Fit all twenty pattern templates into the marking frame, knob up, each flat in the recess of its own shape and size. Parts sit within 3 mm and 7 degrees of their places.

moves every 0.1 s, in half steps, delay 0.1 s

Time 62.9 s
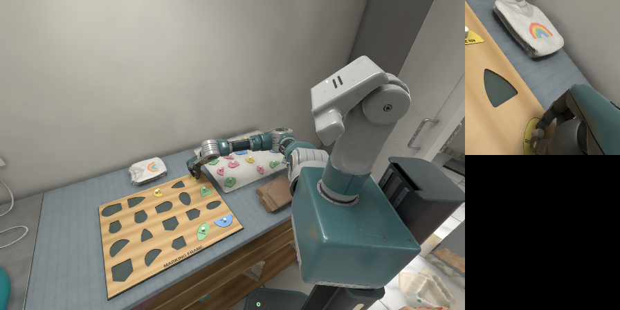C537 R457675440500600500420500560002t515534624i516558626m507545564r490543557l478541552e559625445

Rt500498500i500502500
R502500498t500498500i500502500
Rt500497500i499503500
Rt500497500i499505500
Ri499505500
Ri499505500
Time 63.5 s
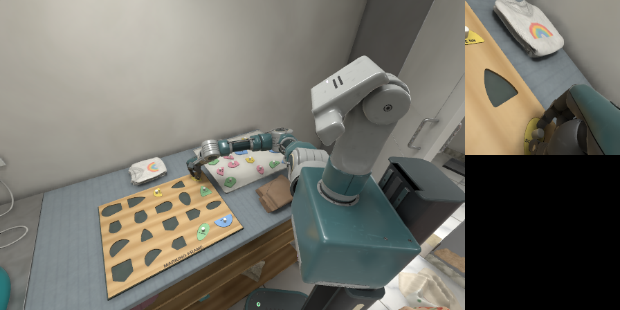C537 R457675440500600500420500560009t515530625i515563625m507545564r490543557l478541552e559625445

hold
R502486498500502500500t500495500i499508500m500500502r500499502l500499502
R502466498i500508500m499501504r500500504l501498503
R515448509500510500500i500504500m499499506r500498506l501498503
R536446525500520500500i500499500m500500504r500500504l501498503
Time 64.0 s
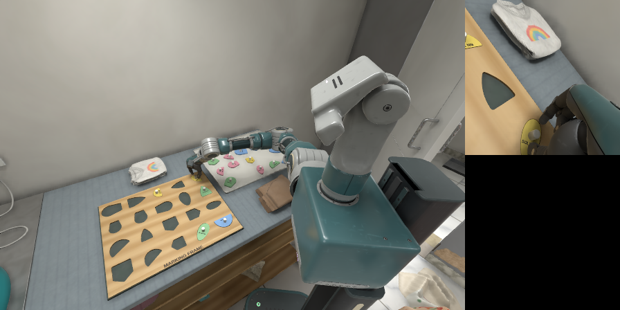C537 R458670440500600500422501562018t515525625i515572625m506545568r490542561l479539555e559622446

R555456533500526500500i500497500m500498505r500500502l500500502e541450512
R564474536500526500500m500499504r500500502l500500502e554514493
R568488540500526500500e558564476
R577492549500528500500m500501502l500500502e563572468
R586490556502532500500r500499501e563560466
